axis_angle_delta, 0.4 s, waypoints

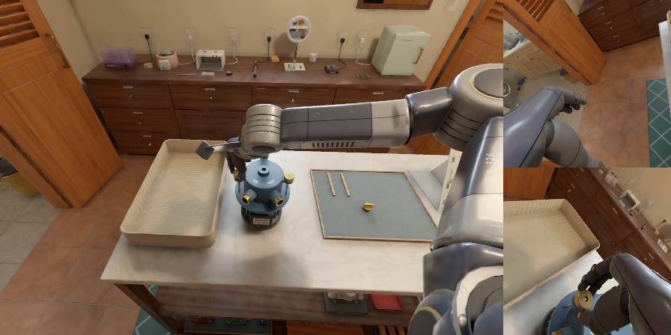R 519 -58 206, 0 0 -100, 99 16 0, 20, tips 15 29 124, 24 63 125, 6 64 125, -10 42 56, -22 42 51. L 378 441 308, 0 0 -100, -94 -35 0, 96, tips 15 12 123, 21 -106 124, 4 -106 125, -13 -107 122, -28 -104 102. Base. Head -12 45. Camera 100 -3 642, 70 -15 -70, -21 -98 1

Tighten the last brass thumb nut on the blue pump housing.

right position: 0.1 -0.1 0.0; rotation: 0.00 0.00 -1.00 47.2; gripper: 0.5; thumb: 0.1 1.0 -0.2; index: -0.1 -0.6 -0.2; middle: 0.0 -0.6 -0.2; ring: 0.0 0.0 0.0; little: 0.1 -0.1 0.0
left position: 0.0 0.0 0.0
base: 0.0 0.0 0.0
